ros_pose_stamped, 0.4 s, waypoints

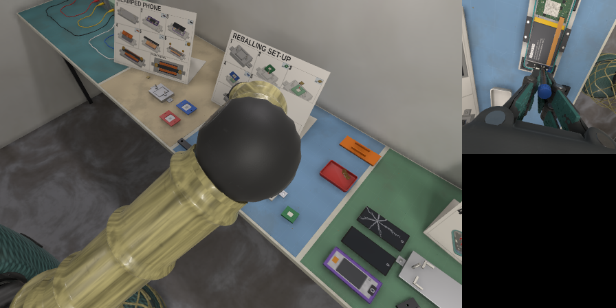R 746 -326 94, 0 0 -100, -94 35 0, 8. Base. Camera 218 -550 856, 52 26 -81, 44 -90 -1
pose: {position: {x: 0.7461, y: -0.3259, z: 0.0936}, orientation: {x: 0.572, y: -0.821, z: -0.001, w: 0.002}}
gripper: {position: 0.0083}
base: {forward: 0.0000, left: 0.0000, turn_left: 0.000}

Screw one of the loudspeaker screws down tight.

pose: {position: {x: 0.7273, y: -0.3276, z: 0.0939}, orientation: {x: 0.881, y: -0.473, z: -0.002, w: -0.002}}
gripper: {position: 0.0068}
